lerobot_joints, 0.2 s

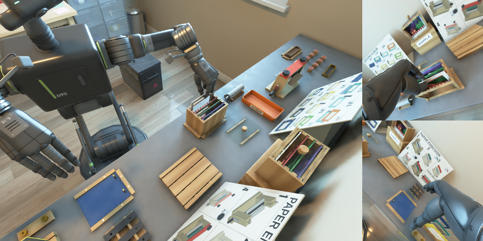R joints 128 34 -81 109 -87 80 -131, 450 -34 272, 0 0 -100, 85 52 0, 96, tips 15 -12 123, 21 106 124, 4 106 125, -13 107 122, -28 104 102. L joints 131 110 -92 135 72 -87 43, 345 458 151, 8 3 -100, -93 -36 -9, 0, tips 15 -41 124, 17 -54 125, 7 -44 67, -10 -41 59, -22 -41 54. Torso joints 177. Base. Camera 761 134 675, -52 28 -80, 46 89 1
{"right_j1.pos": 128.2, "right_j2.pos": 33.5, "right_j3.pos": -81.2, "right_j4.pos": 109.3, "right_j5.pos": -86.9, "right_j6.pos": 79.5, "right_j7.pos": -130.6, "right_grip.pos": 100, "right_thumb_x.pos": 15.0, "right_thumb_y.pos": -12.0, "right_thumb_z.pos": 123.1, "right_index_x.pos": 21.1, "right_index_y.pos": 105.6, "right_index_z.pos": 124.2, "right_middle_x.pos": 4.0, "right_middle_y.pos": 106.3, "right_middle_z.pos": 125.3, "right_ring_x.pos": -12.5, "right_ring_y.pos": 106.7, "right_ring_z.pos": 121.6, "right_little_x.pos": -28.1, "right_little_y.pos": 104.4, "right_little_z.pos": 102.2, "left_j1.pos": 130.8, "left_j2.pos": 109.6, "left_j3.pos": -91.9, "left_j4.pos": 135.1, "left_j5.pos": 72.1, "left_j6.pos": -86.9, "left_j7.pos": 43.1, "left_grip.pos": 0, "left_thumb_x.pos": 15.2, "left_thumb_y.pos": -40.9, "left_thumb_z.pos": 123.8, "left_index_x.pos": 16.6, "left_index_y.pos": -54.5, "left_index_z.pos": 125.1, "left_middle_x.pos": 6.7, "left_middle_y.pos": -43.7, "left_middle_z.pos": 67.0, "left_ring_x.pos": -10.2, "left_ring_y.pos": -40.6, "left_ring_z.pos": 59.2, "left_little_x.pos": -21.7, "left_little_y.pos": -40.7, "left_little_z.pos": 53.6, "t1.pos": 176.7, "forward.pos": 0.0, "left.pos": 0.0, "turn_left.pos": 0.0}

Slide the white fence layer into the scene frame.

{"right_j1.pos": 128.3, "right_j2.pos": 33.5, "right_j3.pos": -81.1, "right_j4.pos": 109.2, "right_j5.pos": -86.8, "right_j6.pos": 79.7, "right_j7.pos": -130.7, "right_grip.pos": 100, "right_thumb_x.pos": 14.9, "right_thumb_y.pos": -12.0, "right_thumb_z.pos": 123.1, "right_index_x.pos": 21.1, "right_index_y.pos": 105.6, "right_index_z.pos": 124.3, "right_middle_x.pos": 3.9, "right_middle_y.pos": 106.3, "right_middle_z.pos": 125.3, "right_ring_x.pos": -12.6, "right_ring_y.pos": 106.7, "right_ring_z.pos": 121.6, "right_little_x.pos": -28.2, "right_little_y.pos": 104.3, "right_little_z.pos": 102.2, "left_j1.pos": 129.0, "left_j2.pos": 112.0, "left_j3.pos": -94.7, "left_j4.pos": 136.3, "left_j5.pos": 69.3, "left_j6.pos": -82.9, "left_j7.pos": 43.6, "left_grip.pos": 0, "left_thumb_x.pos": 15.4, "left_thumb_y.pos": -45.3, "left_thumb_z.pos": 122.5, "left_index_x.pos": 16.7, "left_index_y.pos": -49.8, "left_index_z.pos": 123.7, "left_middle_x.pos": 6.7, "left_middle_y.pos": -43.7, "left_middle_z.pos": 66.9, "left_ring_x.pos": -9.9, "left_ring_y.pos": -40.4, "left_ring_z.pos": 59.8, "left_little_x.pos": -21.2, "left_little_y.pos": -40.1, "left_little_z.pos": 54.1, "t1.pos": 175.9, "forward.pos": 0.1, "left.pos": 0.0, "turn_left.pos": 0.0}
